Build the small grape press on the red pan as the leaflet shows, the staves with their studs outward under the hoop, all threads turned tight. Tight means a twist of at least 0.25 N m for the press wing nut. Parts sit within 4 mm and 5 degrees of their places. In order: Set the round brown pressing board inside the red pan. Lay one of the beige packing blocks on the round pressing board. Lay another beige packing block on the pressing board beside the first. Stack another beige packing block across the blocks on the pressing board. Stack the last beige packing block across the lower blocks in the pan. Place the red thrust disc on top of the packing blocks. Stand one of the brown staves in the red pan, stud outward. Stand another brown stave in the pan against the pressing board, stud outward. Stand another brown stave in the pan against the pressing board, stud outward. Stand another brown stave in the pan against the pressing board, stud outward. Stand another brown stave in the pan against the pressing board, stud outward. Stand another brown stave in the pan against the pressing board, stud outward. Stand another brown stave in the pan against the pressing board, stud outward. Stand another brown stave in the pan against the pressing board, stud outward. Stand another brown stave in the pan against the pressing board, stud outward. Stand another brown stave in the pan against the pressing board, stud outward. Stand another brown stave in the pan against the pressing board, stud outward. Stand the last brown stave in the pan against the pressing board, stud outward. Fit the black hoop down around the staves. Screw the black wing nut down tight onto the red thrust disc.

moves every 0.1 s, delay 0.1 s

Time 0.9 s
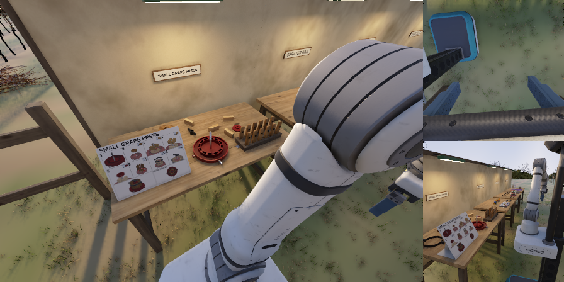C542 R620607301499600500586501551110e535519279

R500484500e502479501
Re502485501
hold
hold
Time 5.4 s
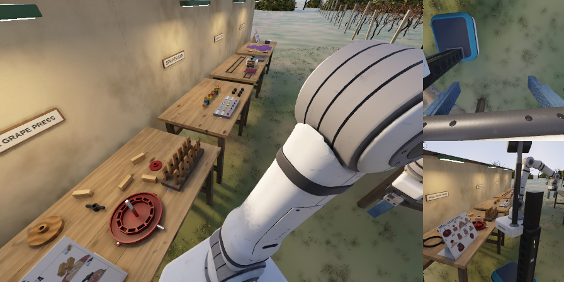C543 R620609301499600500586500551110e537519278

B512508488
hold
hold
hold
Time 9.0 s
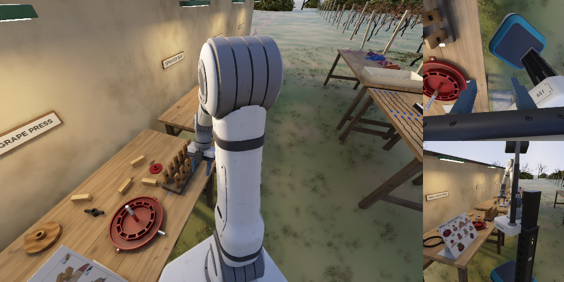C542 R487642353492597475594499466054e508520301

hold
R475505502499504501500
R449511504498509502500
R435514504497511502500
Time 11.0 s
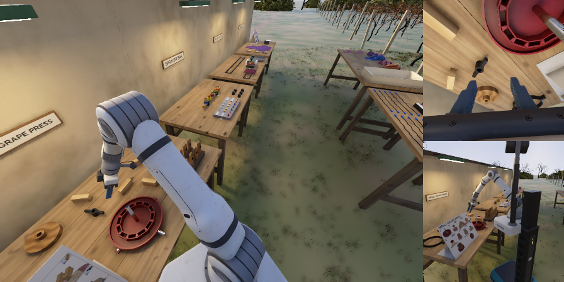C542 R377666342463590476553500415054e456547317

R438513481498510503500
R439513480499510504500
R439513479499510504500
R440513477499510504500
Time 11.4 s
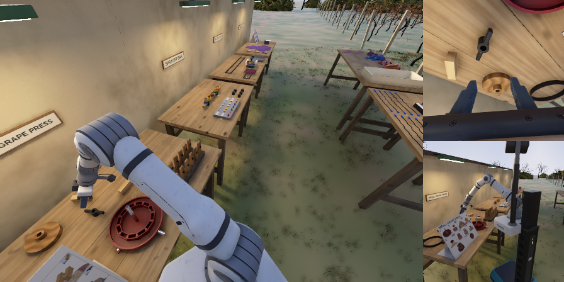C542 R353672334456588480541500409054e443558313

R440513476499510504500
R441513475499510504500
R441513475499510503500
R441513474500510503500
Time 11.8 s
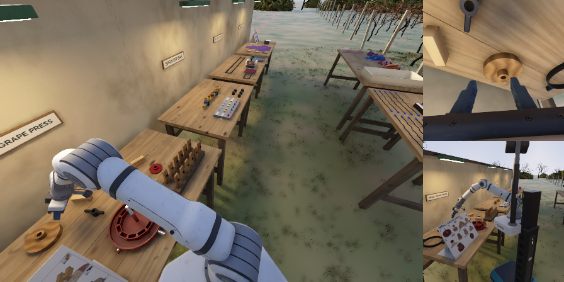C542 R329678324450585485528500404054e431572307

R443514474500509504500
R451518477500508504500
R462523482500507503500
R476524489
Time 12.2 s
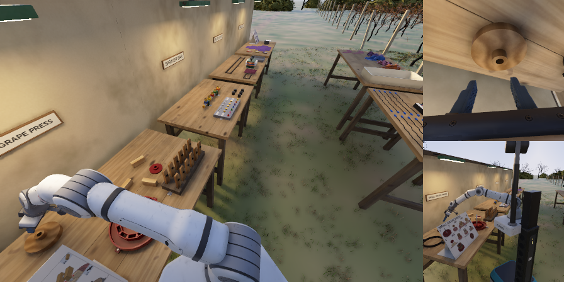C542 R307685315446584492516500401054e421591300

R488521495500502501500
R496512500
R499504500
hold
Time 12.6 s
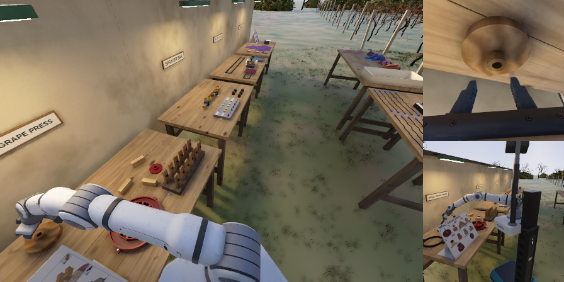C542 R303692312445583493513500401054e417603297

hold
hold
R501505498
R501511495500501500500
R501522494
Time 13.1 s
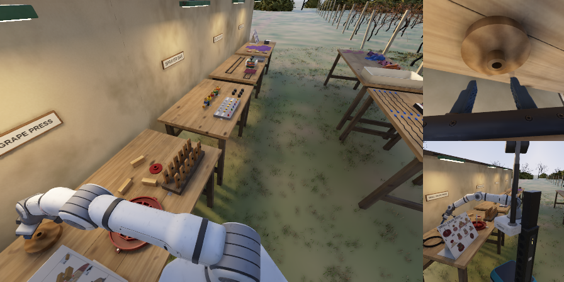C542 R303692312445583493513500401054e417604297

R500528496500501500500
R501526499
R500516500
hold
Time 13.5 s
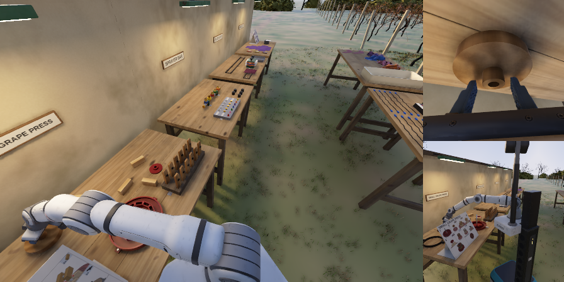C542 R303702310445583494511500401054e417610296

R500502500
hold
R501500500500500500460
R501499500500500500460
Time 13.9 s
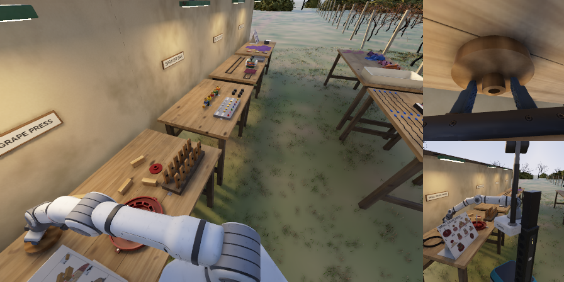C542 R303704310445583494511500401054e416612296

R500499500500500500460
R500500500
R500500500500500500460
R500500500500500500465
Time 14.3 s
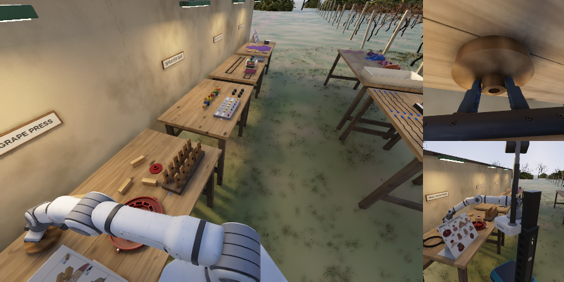C542 R303704310445583494511500401035e416612296

hold
hold
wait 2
R501491500
R503481500
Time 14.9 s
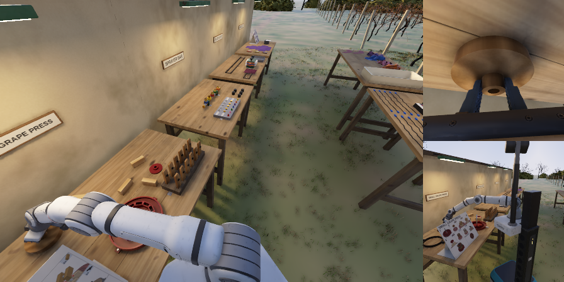C542 R303704310445583494511500401035e416612296

R513467502500499500500
R527461504500498500500
R542462506500497500500
R553468507500496500500
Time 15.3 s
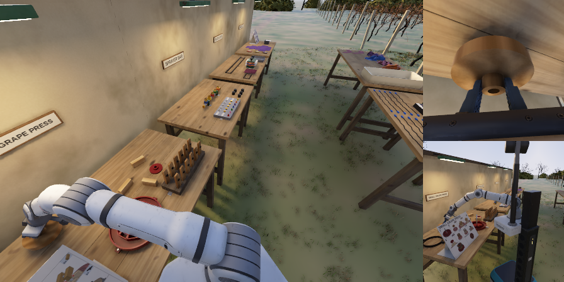C542 R310691312445583493513500401035e419596297

R559472509500496500500
R561473509500496500500
R562474509500495500500
R561473509500495500500
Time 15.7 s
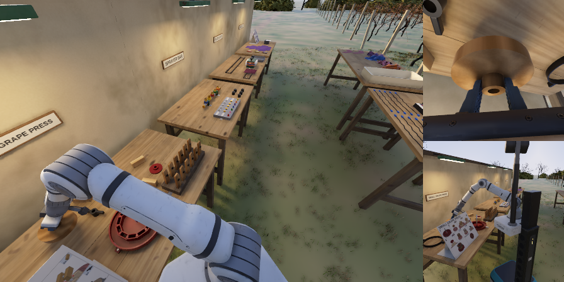C542 R334680315445583490519500402035e430570300

R561473509500495499500
R561473509500496499500
R561474508500496500500
R560474508500496500500
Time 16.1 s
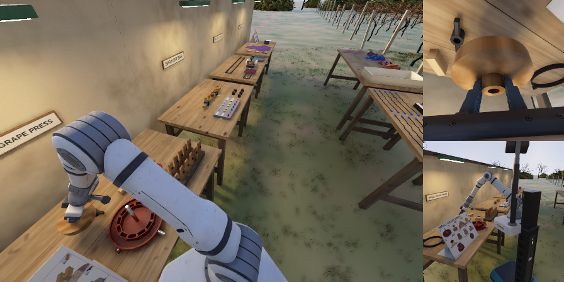C542 R359669319446583486525500403035e444551303

R560474509500495500500
R561474509500495500500
R562476509500495500500
R561479508500495499500
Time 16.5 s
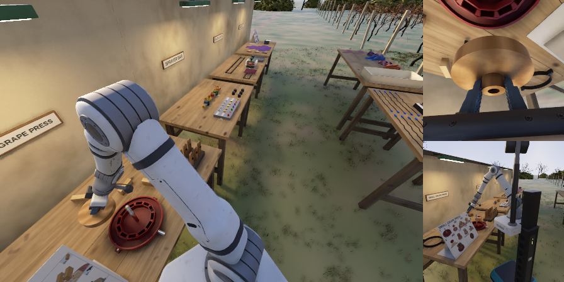C542 R383658322446583483531501405035e461537304

R555486508500496499500
R546494507500497500500
R530506505499498500500
R516513503
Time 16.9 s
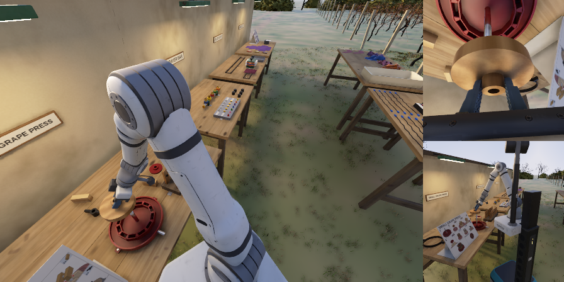C542 R404654325447583480536501407035e476528303

R506511501500499499500
R502504500
hold
hold
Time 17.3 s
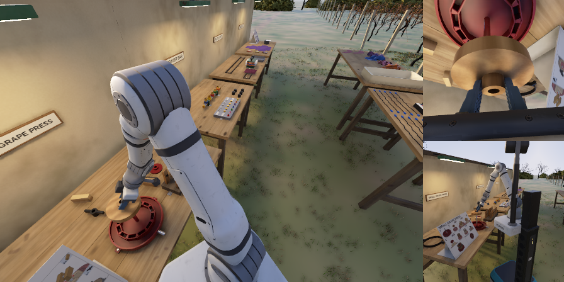C542 R407657325448583480537500407035e476529306

R499502505500499501500
R498506508500498501500
R499509507
R499512502
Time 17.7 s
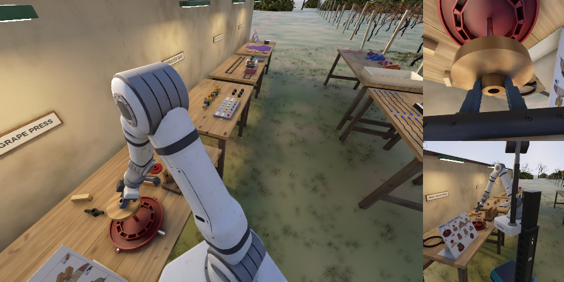C542 R406659327448583479538500408035e475531307

R500515500
R500520500
R500531500
R500542500
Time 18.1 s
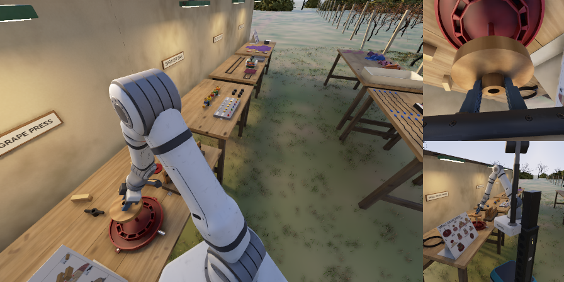C542 R406667328448583479538501408035e471534311

R500549500
R500550501
R501547500
R501543500
